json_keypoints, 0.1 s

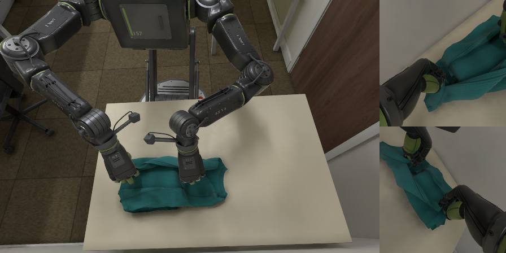R 594 -11 80, -5 -3 -100, 85 52 -6, 0, tips 11 57 116, 22 55 125, 2 62 127, -12 48 119, -28 53 109. L 586 169 59, -13 -2 -99, -97 -19 13, 0, tips 16 -57 117, 22 -60 127, 3 -52 124, -13 -50 122, -28 -52 109. Base. Camera 759 220 780, -43 -7 -90, -7 100 -4
{"right": {"points": [599.6, -7.3, 200.1, 585.3, -15.8, 80.8, 602.3, -5.3, 79.7], "thumb": [10.7, 57.1, 116.0], "index": [22.1, 54.7, 124.9], "middle": [1.6, 61.7, 126.7], "ring": [-12.0, 48.4, 119.0], "little": [-28.0, 53.0, 109.4]}, "left": {"points": [602.2, 170.7, 178.4, 576.4, 166.9, 60.8, 595.8, 170.7, 58.1], "thumb": [16.1, -57.3, 116.8], "index": [22.4, -60.5, 126.7], "middle": [2.9, -52.3, 123.6], "ring": [-12.8, -49.7, 121.8], "little": [-27.7, -51.8, 109.3]}, "base": [0.0, 0.0, 0.000]}

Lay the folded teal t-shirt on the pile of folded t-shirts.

{"right": {"points": [616.5, -0.3, 192.1, 594.3, -13.9, 74.5, 611.2, -3.5, 71.8], "thumb": [20.1, 76.5, 102.9], "index": [19.4, 32.9, 114.1], "middle": [4.6, 43.7, 118.4], "ring": [-12.0, 48.2, 118.9], "little": [-27.1, 53.3, 109.4]}, "left": {"points": [613.1, 172.4, 172.7, 585.1, 168.2, 55.7, 604.5, 172.0, 52.6], "thumb": [20.9, -78.3, 101.9], "index": [19.4, -32.0, 113.3], "middle": [4.4, -44.5, 119.2], "ring": [-12.8, -49.6, 121.8], "little": [-27.6, -51.5, 109.3]}}
